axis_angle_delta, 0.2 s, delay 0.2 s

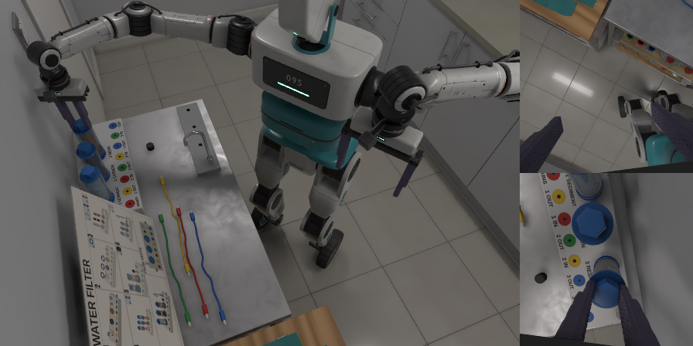R 487 -550 1040, 0 0 -100, 56 -83 0, 34. L 325 297 1228, 0 0 -100, 0 -100 0, 128. Base. Camera 893 378 1962, -49 -32 -81, -55 84 0

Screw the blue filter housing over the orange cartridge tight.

right position: 0.0 -0.1 0.0; rotation: 0.00 0.00 -1.00 16.7; gripper: 0.0
left position: 0.0 0.0 0.0
base: 0.0 0.0 0.0
